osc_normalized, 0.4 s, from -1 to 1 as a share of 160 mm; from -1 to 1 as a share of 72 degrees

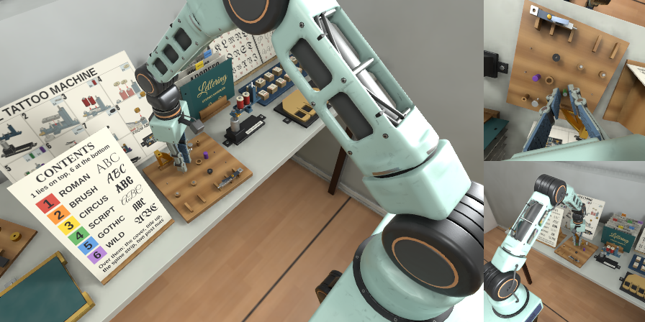R 599 20 47, 0 0 -100, -50 87 0, 21. Base. Camera 78 279 682, 48 -44 -76, -72 -69 -5

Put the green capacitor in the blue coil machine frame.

[-0.001, 0.006, -0.002, 0.000, 0.001, -0.007, 1.00, 0.000, 0.000, 0.000]
